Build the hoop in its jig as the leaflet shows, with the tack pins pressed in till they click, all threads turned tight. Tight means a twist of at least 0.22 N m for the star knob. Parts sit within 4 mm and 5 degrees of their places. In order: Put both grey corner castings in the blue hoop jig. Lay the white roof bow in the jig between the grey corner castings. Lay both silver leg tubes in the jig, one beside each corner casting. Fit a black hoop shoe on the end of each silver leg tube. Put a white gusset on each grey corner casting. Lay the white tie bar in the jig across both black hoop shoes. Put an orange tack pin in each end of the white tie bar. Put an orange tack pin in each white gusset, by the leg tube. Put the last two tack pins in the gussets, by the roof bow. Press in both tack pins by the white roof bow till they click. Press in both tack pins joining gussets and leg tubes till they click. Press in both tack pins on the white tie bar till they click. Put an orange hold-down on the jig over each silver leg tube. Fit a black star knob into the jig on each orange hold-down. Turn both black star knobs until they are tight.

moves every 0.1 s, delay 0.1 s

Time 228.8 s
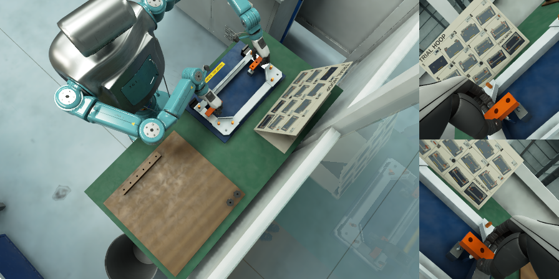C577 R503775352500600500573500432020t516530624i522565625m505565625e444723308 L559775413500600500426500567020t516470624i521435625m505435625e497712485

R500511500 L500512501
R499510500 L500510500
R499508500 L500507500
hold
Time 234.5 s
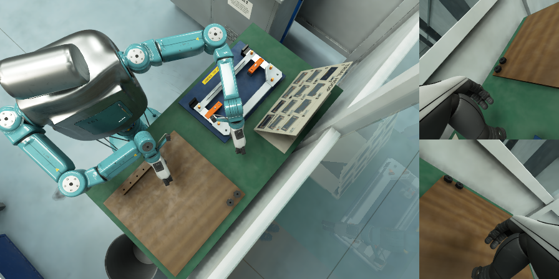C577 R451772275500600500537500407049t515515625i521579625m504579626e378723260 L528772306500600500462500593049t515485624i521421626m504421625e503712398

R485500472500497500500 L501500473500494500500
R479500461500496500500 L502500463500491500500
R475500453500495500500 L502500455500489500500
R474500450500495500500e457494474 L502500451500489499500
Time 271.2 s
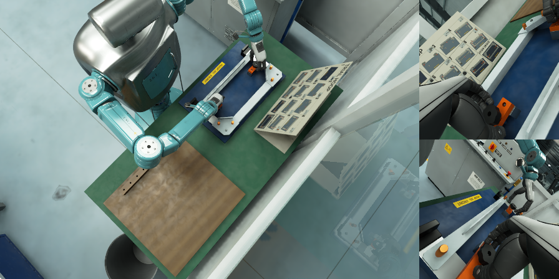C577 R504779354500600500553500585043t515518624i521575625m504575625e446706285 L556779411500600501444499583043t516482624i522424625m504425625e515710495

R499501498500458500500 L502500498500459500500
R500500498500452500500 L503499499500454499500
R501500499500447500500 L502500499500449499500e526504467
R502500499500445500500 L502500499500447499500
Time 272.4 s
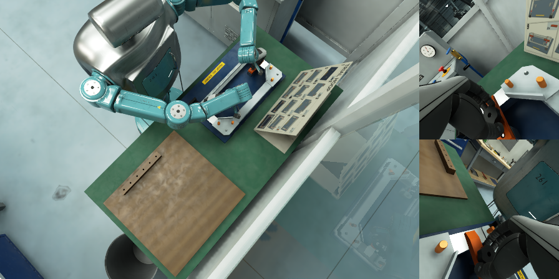C577 R505779353499600501402499520033t515523624i521571625m504572625e468719324 L558778411500600499437499422032t516476624i522430625m504429625e535717462

Rt500498500 Lt502476493i499514496m501509498
Rt500498500i500496500m500501500 L500500500500501500500t502476492i499516495m501510497
R501500499500503499500t500507499m500498499 L500500500500503500500m500511497
R500500499500513499500t501518496i500491497m501494498 L499500500500513500500t501479493i499514496m500509497
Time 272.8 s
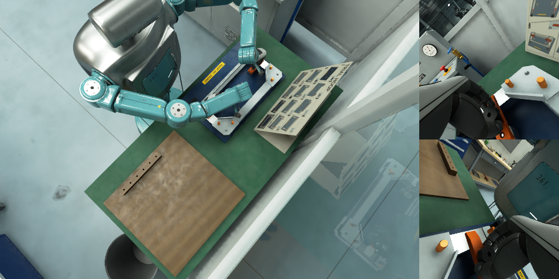C577 R505779353499600500402499519031t515523624i521568625m504569625e469719324 L558778410500600500438500422027t516473624i521432625m504430625e535717461

R500500500500526500500t502527492i499484495m501490497 L499500500500525500500t500484496i499510498m500507498
R499500500500539500500t502522493i499486496e488504466 L499500500500539501500e490490530
R499500501500549500500t502517495i499489497m500492498 L499500501500549501500t499482495i499512497m501508498
R499500501500554500500t503520494i499487496m500491497e474505449 L498500501500554500500t499478493i500514496m501509497
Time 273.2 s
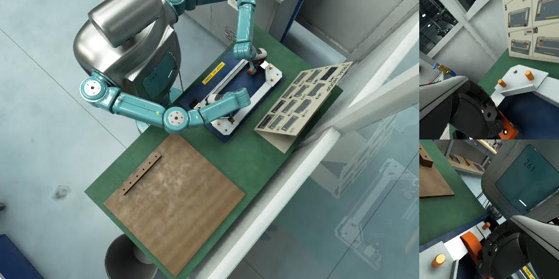C577 R505779353500600500414500552026t515527624i521567625m504569625e466720315 L558778410500600500415500448027t517473624i521432625m504431625e533715468

R499500501501556500500t503522493i499486496m500490497 L498501501500555500500t499475491i500515495
R499500501501556500500t502524492i499485495e467500453 L498501502499555500500t499476492
R500500501501554500500 L498501502499554500500
R500500501501549500500 L499501502500549500500m500510497
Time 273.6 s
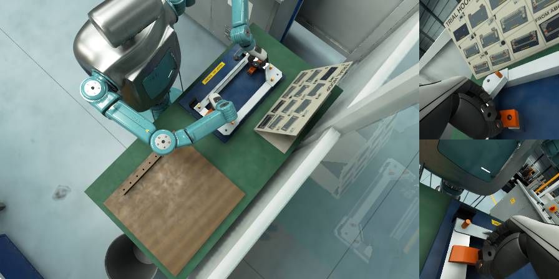C577 R504779353500600499478501598026t516527624i521567625m504569625e454722294 L557778410500600500403499525026t517473624i522433625m504431625e522712487

R501500501500543499500e481481477 L499501502500543501500
R501500501500540499500 L500501503499540501500
R501500500501537500500 L501500503499537501500
R500500500501535500500e493493493 L501500502500535500500
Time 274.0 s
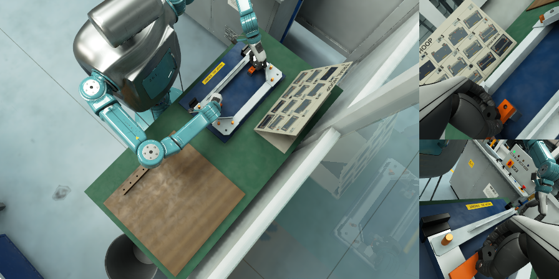C577 R504779354500600499542501591025t516527624i521567625m504569625e445715284 L556779411500600501439499579025t517472624i522433625m503430625e516710495

R500500501500536500500 L501501502500536500500
R501501501500538500500 L502500502500538500500
R501500501500540500500 L502500502500539501500
R501500500500543499500 L502500502500543501500e520500476
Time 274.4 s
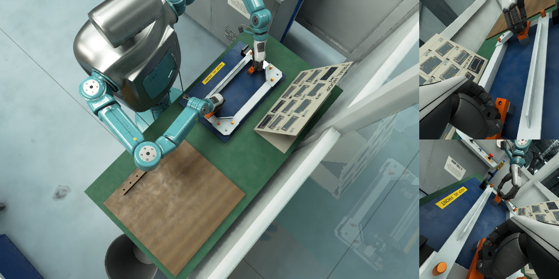C577 R504779355499600500583501556025t515528624i521567625m504569625e444715283 L556779412500600501488499599025t517472624i522433625m503430625e518710493

R502500500500549499500 L502500502500549501500
R502500500500554500500 L503500501500553500500
R503500500499555500500 L503500501500555500500
R502500499499555500500e528518542 L503500500500555500500t498478492e523503452
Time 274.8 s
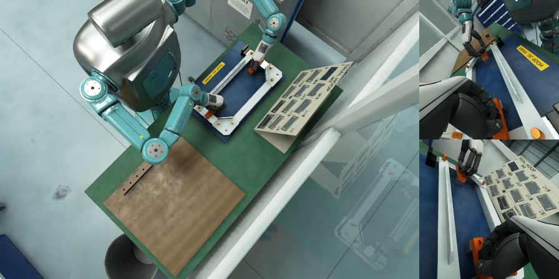C577 R505779355500600500599500490025t515527624i521567625m504569625e449724290 L557779412500600501555499584025t517472624i522433625m503430625e527712481

R502500499500555500500e527507543 L503500499500555501500
R502500499500555500500e526499543 L502500499501555500500
R501500499499555500500e525485541 L502500499501555500500
R501500499499550500500e522474535 L502500498501551500500
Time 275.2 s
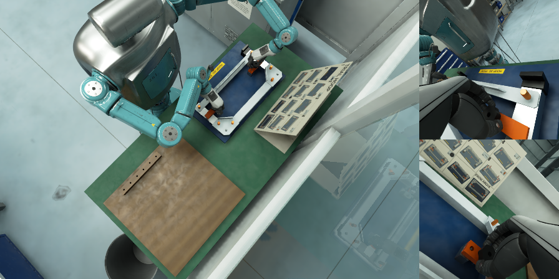C577 R506779355500600501561501421025t515527624i521567625m504569625e460729308 L557779413500600499598500518025t516472624i522433624m503430625e535713462

R501500499499541500500e516475527 L501500498501541500500
R500500499500528500500t501514496i500492498m500494498e509485517 L501500498501528500500t499487496i499508498m501506498
R500500499500513500500t500501500i500499500m500499500 L500500499500514500500t500499500i500501500m500501500
Rt500499500i500501500m500501500 Lt500501500i500499500m500499500
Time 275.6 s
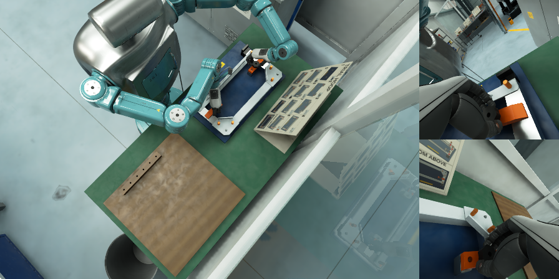C577 R506779354500600500505500400026t515527624i521567625m504569625e467720320 L558779412500600500591500459026t516473624i522433624m503430625e538712451

R500500500500500500500t500499500i500502500m500502500 L500500499t500501500i500498500m500498500
Rt500499500i500502500m500502500 Lt499501500i500498500m500498500
Rt500498500i500503500m500503500 Lt499502500i500498500m500497500
Rt500493500i500507500m500505500 Lt499507500i500494500m500495500
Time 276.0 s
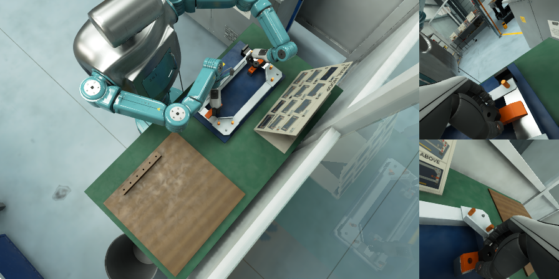C577 R506779354500600500502500400030t515525624i521569625m504571626e467720320 L558779412500600500590500456030t516475624i522431625m503428625e538712450

Rt500493500i500506500 Li499492500m501497500
Rt500495500i500503500 Li499495501
R500500500500498500500 L500500500501498500500i499499501
R499500500500488500500m501500500 L500500500501488500500
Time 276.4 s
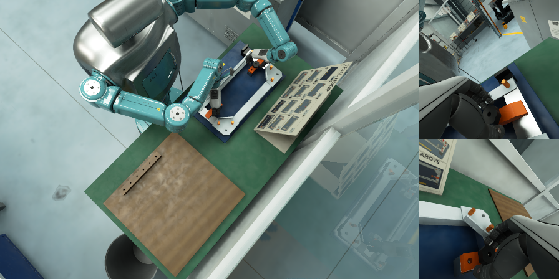C577 R506779354500600500502500400042t515518624i521575625m503576626e467720320 L558779412500600500590500456042t515481624i522423625m504424625e538712450

R499500501500475500500e495503485 L499500501500475500500i500501500
R500500501500461500500e489509474 L499500502499461500500
R499500501500451500500e483512466 L498500501499451500500
R498500501500446500500e479506460 L498500500500446500500
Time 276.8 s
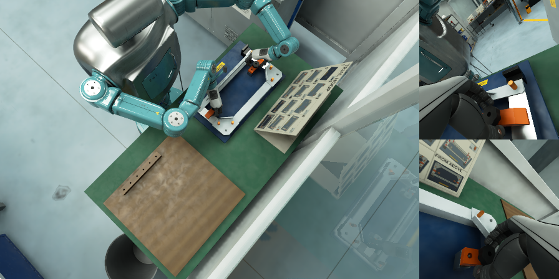C577 R506779354500600500536500407043t515518624i521575625m504576626e465721314 L558779412500600500599500489042t515482624i521425626m504424625e537713455

R498500501500445500500 L498499500500445500500
R499500500500445500500 L498500500500445500500
R499500500500446500500 L499500500499445500500e478495547
R498500499501446500500 L499500499499445500500
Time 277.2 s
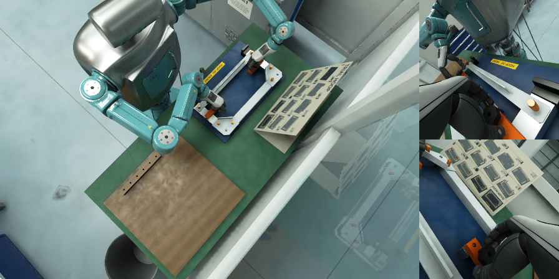C577 R506779355500600499592500461043t515518624i521575625m504576626e456720297 L557779412501600501577499564042t515482624i521425626m504424625e531713473

R498500499501446501500e474479470 L498499499499446500500
R498500499501451501500 L498500499499451500500
R499500499501456501500 L499500499499456499500
R500500498501461501500e499472498 L499500499499461499500
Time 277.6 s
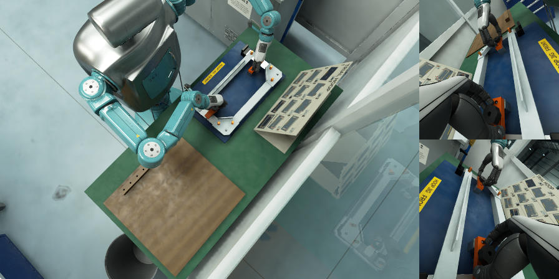C577 R504779355500600499593501537043t515518624i521575625m504576626e446712285 L557779412500600501510499599042t515482624i521425626m504424625e521710489

R501499498501466500500 L500499498499465500500
R502499498501470500500 L499500499499469500500
R502499499501471500500e500517500 L499500499499470500500
R502500499500468500500e499538500 L500500499500468500500
